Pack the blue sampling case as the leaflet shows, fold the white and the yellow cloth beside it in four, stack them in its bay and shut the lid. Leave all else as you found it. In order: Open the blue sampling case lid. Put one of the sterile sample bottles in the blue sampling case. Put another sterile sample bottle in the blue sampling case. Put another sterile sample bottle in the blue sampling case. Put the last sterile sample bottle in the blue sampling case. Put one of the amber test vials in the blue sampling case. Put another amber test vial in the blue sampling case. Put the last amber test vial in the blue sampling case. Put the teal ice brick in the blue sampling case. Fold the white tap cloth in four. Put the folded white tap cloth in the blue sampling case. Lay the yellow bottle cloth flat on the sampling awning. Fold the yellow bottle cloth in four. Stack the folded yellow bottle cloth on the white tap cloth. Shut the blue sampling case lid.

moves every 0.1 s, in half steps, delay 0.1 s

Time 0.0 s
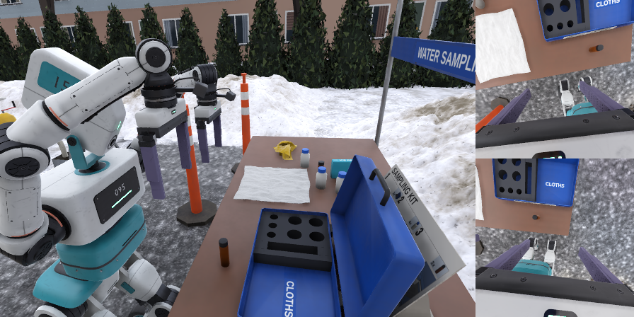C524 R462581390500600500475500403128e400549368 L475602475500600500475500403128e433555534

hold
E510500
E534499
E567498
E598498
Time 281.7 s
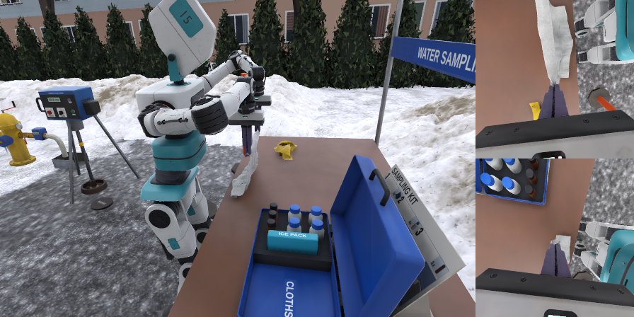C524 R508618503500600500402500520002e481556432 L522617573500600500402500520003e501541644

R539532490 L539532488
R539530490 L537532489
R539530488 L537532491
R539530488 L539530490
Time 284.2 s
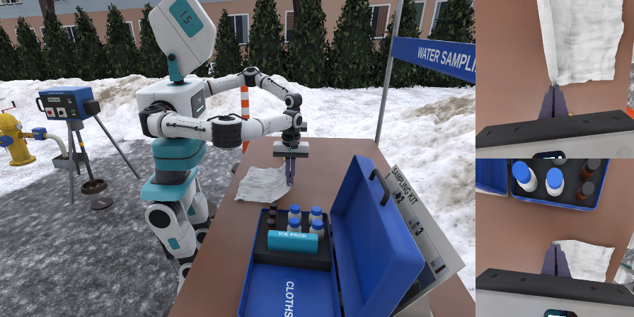C524 R547646492500600500402500520002e491571442 L562646563500600500402500520003e518559620

R486492505 L488492503
R477488508 L480486506500502500500
R471486509500502502500 L471486509
R463486511 L465488511500502500500e488480525
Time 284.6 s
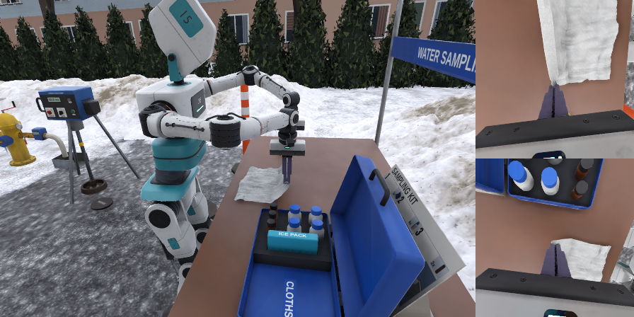C524 R543644494501600500402501520002e490571441 L559644563500600500402500521003e517558622

R455492514500502502500 L459492514e488480525
R451498515 L455498516500502502500e488486527
R451504517500502500500 L453504514500502502500
R453508516 L455508514
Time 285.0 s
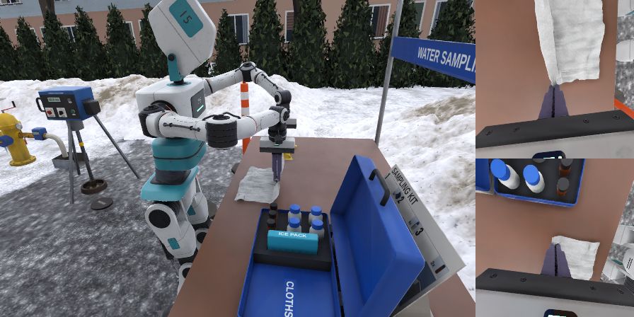C524 R533643497500600500402500522002e488569438 L549643566500600500402500522003e514554628

R453510514500502502500 L455510516500502500500
R453512514 L455514516
R453514514 L457518514500502502500
R455520514500502500500 L461522514500502502500
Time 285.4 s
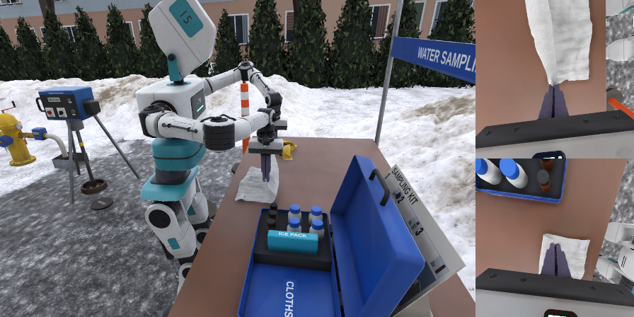C524 R523645500500600500403500523002e486570435 L539646570501600500403501523003e512553635

R459528514 L463528513
R461532514 L465532513500502500500e495502511
R463532513500502502500 L467532511e497504508
R463532511 L469532511500502500500
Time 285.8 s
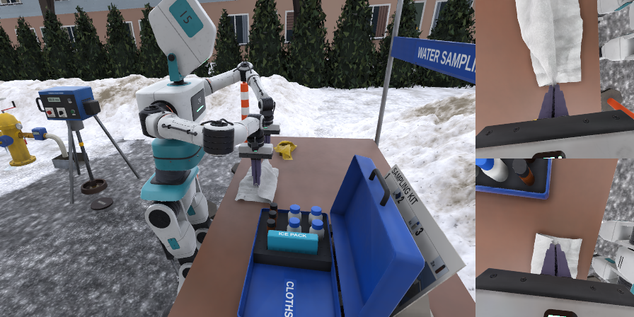C524 R514651503500600500403500524002e485573434 L531652573500600500403500524003e511555638

R463534511 L467534511
R463534509e500514502 L467534511500502500500
R465534509500502500500e500514500 L469534511
R471534509e502512504 L473532509
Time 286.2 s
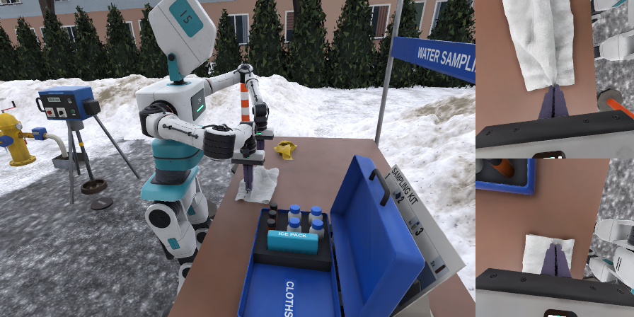C524 R506659505499600500403500525002e485576435 L524659575500600500403500526003e510558640

R475532508e502516504 L478530506
R480526506 L484524503
R488520503 L488518503e500518504
R494510501 L494510503e500514502
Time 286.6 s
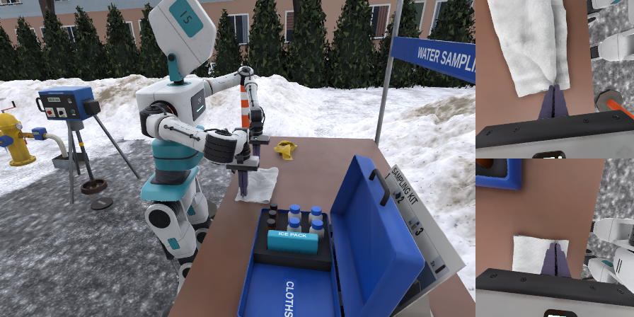C524 R501665507500600500403500526002e486580435 L520666576500600500403500526003e510561641

Le500506500
R500500500
hold
hold
R500496500 L500496500
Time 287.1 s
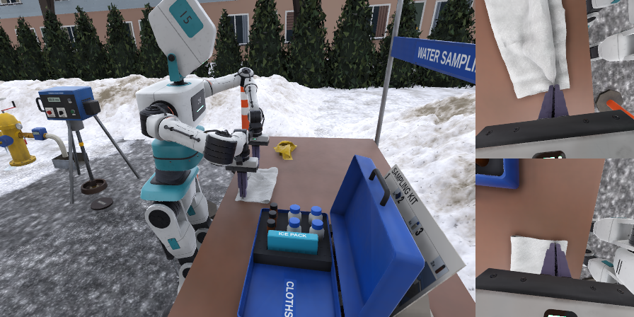C524 R500666507499600500403500526002e486581436 L519666576500600500403500526003e510563642

R498494500500500498500 L498492500
R498492500 L496492500
R498492498 L496492500
R498494500 L498494500
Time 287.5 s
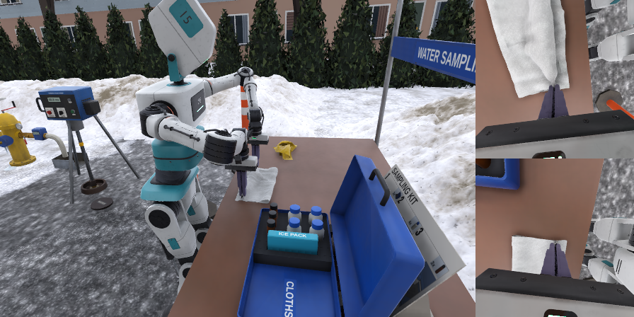C524 R500665507501600500403501526002e486580435 L519665576500600500403500526003e510562642

L500498500500502502500
hold
R500500500
R500500500500500500540 L500500500502500498540
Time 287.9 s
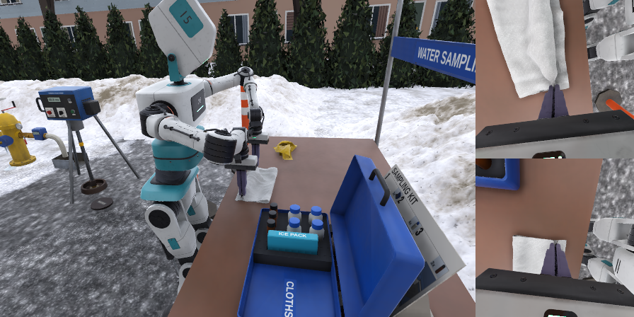C524 R500664507500600500403500526002e486580435 L518664576499600500404499526003e510562642

R500500500500500500540 L498500500502500498540
R500500500500500500540 L498500500500500500540
R500500500500500500540 L500500500500500502540
R500500500500500500520 L502500500500500500520
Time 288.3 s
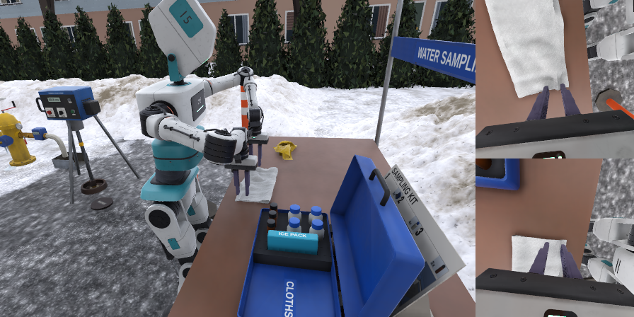C524 R500664507500600500403500526040e486580435 L518664577500600500404500526040e510561642

L500500500
hold
hold
hold
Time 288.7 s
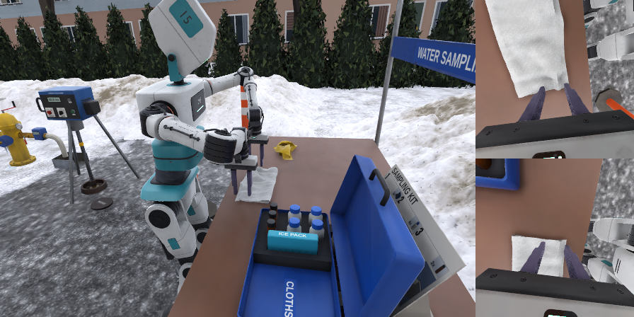C524 R500664507500600500403500526050e486580435 L518664577500600501404500526050e510561642

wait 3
R498482498 L500482502
R496462496 L498462504
R494450497 L497450506
R494448497 L497448508500498502500
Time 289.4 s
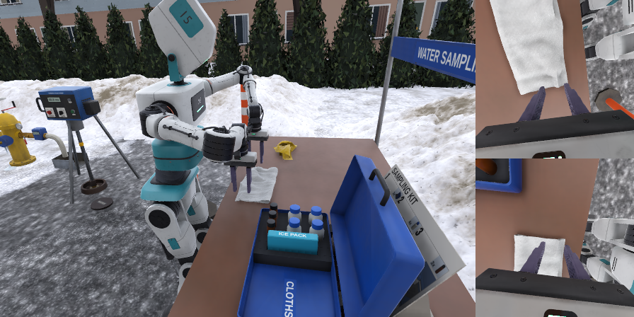C524 R499659507501600500403501526050e485578434 L518659577500600500404500526050e509560643

R496452496 L499452506
R496460496 L498460504
R498476498 L498476502
hold
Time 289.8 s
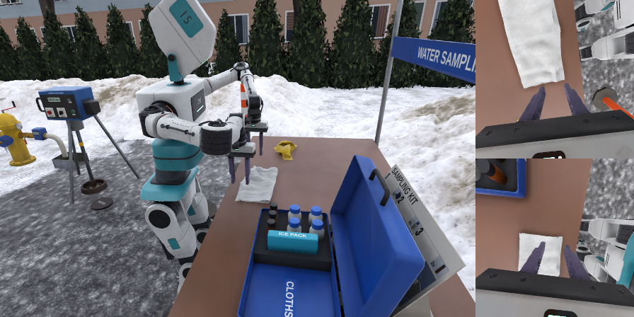C524 R498649506501600500403501526050e484573433 L518649578500600500403500525050e505555647

hold
hold
R498500500502496500496 L504500496500504500496
R496500500502490500500 L509498489498510500500
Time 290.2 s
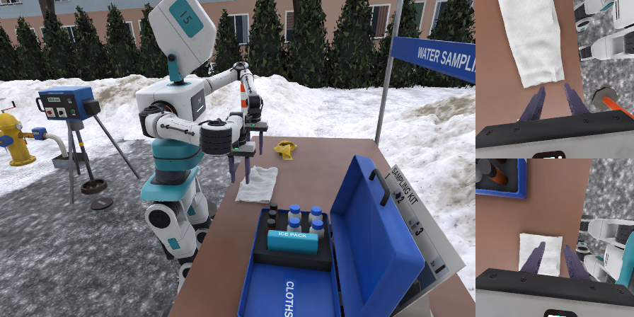C524 R498649506500600500403500525050e484572433 L518649578500600500403500526050e505555647

R496500500500486500500 L514498483498514500500e508492483
R496502500500482500500 L518498478500518500500e514492477
R496502500500478500500 L520496472500524500500
R494502501500474500500 L521496468500526498500
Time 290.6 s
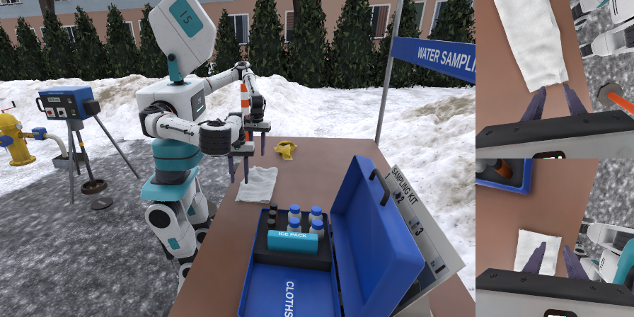C524 R497649506500600501401500514046e483572432 L521648574499600500407499538046e507554644

R492502501500470500500 L525496464500528498500
R494502501500470500500 L525498462500530500500
R494502499500470500500e500494504 L522498460500532500500
R494502501500470500500 L518500458500532500500
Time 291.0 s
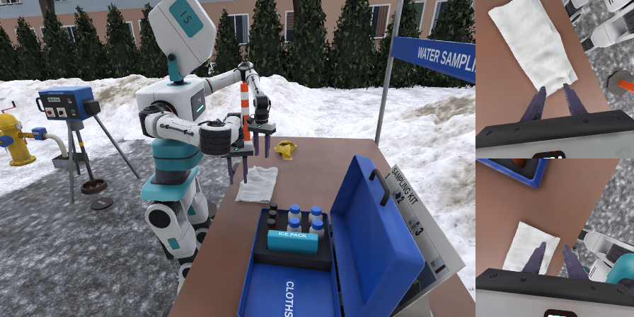C524 R496649506500600501400500491046e483572432 L526648566499600500418499558046e512554636

R496502500500470500500 L518498456498530498500
R496504500500468500500 L516498456498530498500
R496504502500468500500 L514500457500530500500e514500457
R496504502500470500500 L512500455500530500500e512500459
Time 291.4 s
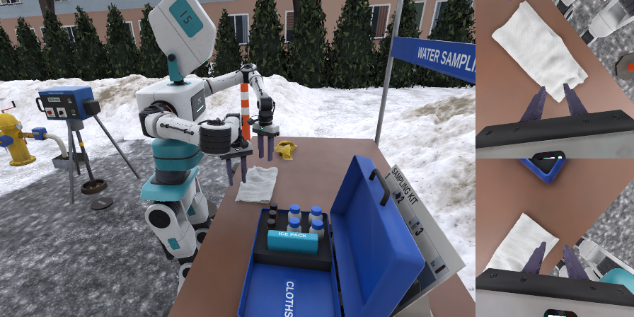C524 R495650506500600500406500467046e483572432 L530647556500600500434500575046e515556627

R498504500500470500500 L510500453498530498500e510504461
R498504500500470500500 L508502453498532498500e510508457
R498504500500470500500 L507504449500532500500e510510455
R500506500500468500500 L507504447500530500500e510512451
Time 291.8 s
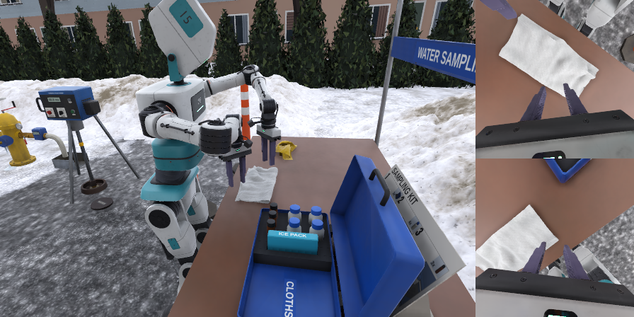C524 R494651506500600500416500446046e484572432 L532648546500600500455500589046e518557618

R502506502500468500500 L507506445500530500500e507512449
R502504504500470500500 L505508445500530498500e505514449
R503504506500470500500 L503510444498530498500e503512447
R503506508500470500500 L501512442498530500500
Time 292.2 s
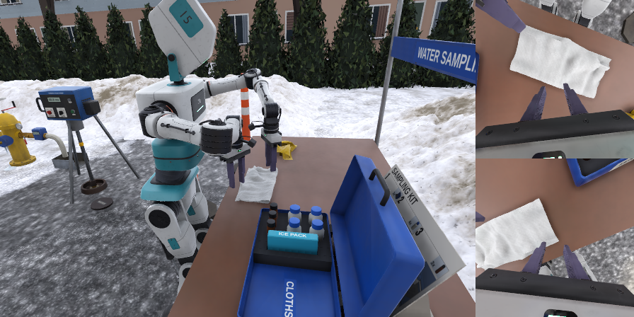C524 R494652507500600501431500427046e484572433 L533649534500600500477500597046e520560606

R503508510500470500500 L499514442500532500500
R505508512500470500500 L497514440500532498500
R505510512500470500500 L493516440500530498500
R505514512500470500500 L489518441498530500500
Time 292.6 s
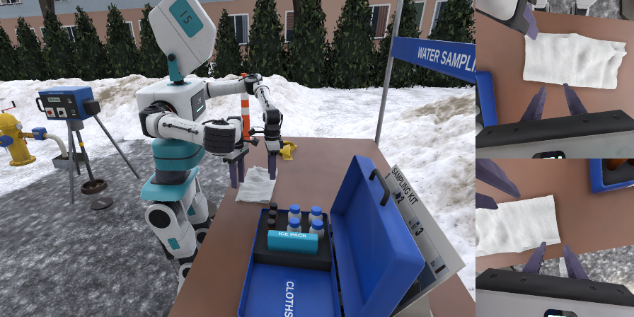C524 R495654509500600500450500413046e486573435 L533652520500600500501500600046e520564593

R505518512500470500500 L484526439498528500500
R505522512500472500500 L480534440500522498500e485526441
R509534507500480500500 L482540453500518498500e485524449
R511546505500488498500 L487544469498516500500
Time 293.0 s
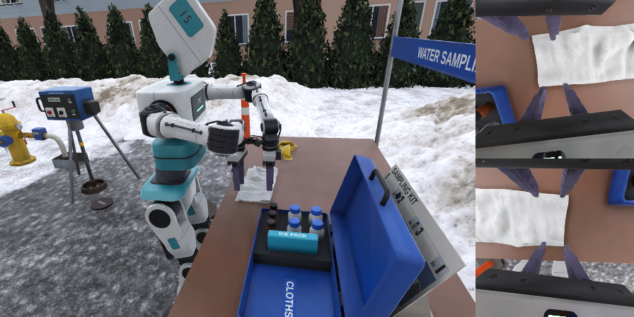C524 R497658512499600500470500405046e488575438 L529659507500600500520500598046e517570580

R507544505 L495540486
R502530502502498500500 L500530496
R500516500 L500516500500500498500
hold
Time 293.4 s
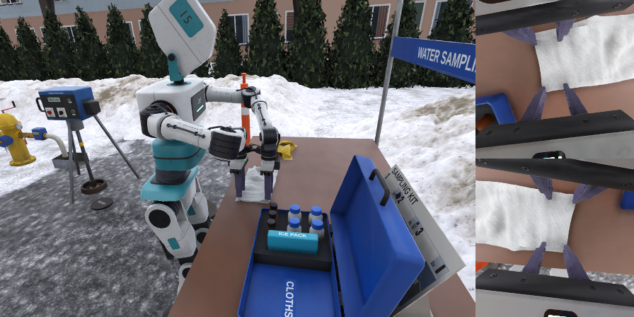C524 R498667512499600501474501403046e489579440 L528666505500600500526500597046e515575575

R500500500 L500500500
hold
L500502500
R500506498 L498506500
R498512498498500500500 L498512500
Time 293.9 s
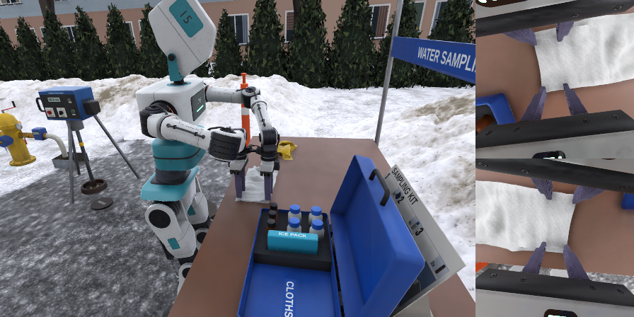C524 R498667512500600501474501403046e489580440 L528667505500600500526500597046e515576575

R498514498 L498514500
R500512498 L498514500500502502500
R500508498500502498500
L500502498500500500500
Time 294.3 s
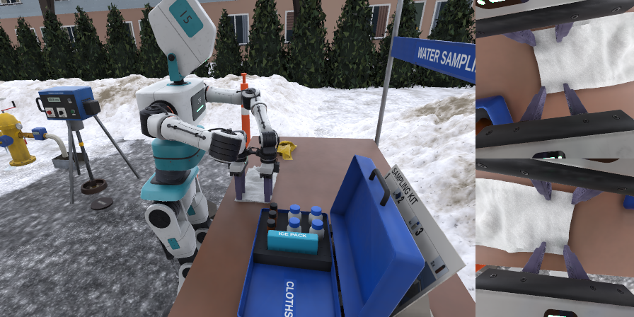C524 R498670512500600500474500403046e489581440 L527670505500600500526500597046e515578575

R498500500500500500500
L500500500
hold
R502502500 L500504500
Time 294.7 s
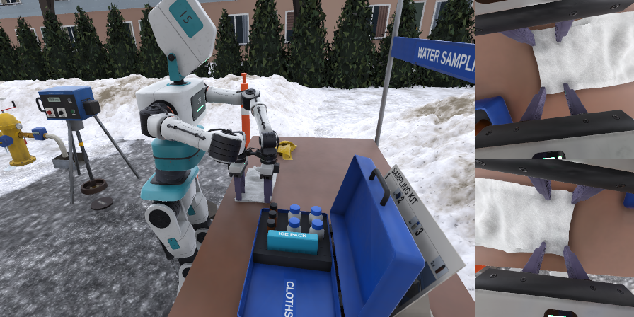C524 R497670512500600500474500404046e489582440 L527670505500600500526500597046e515578574

R502504500 L500508500
R500504500 L500510500
L500510500
R500504500
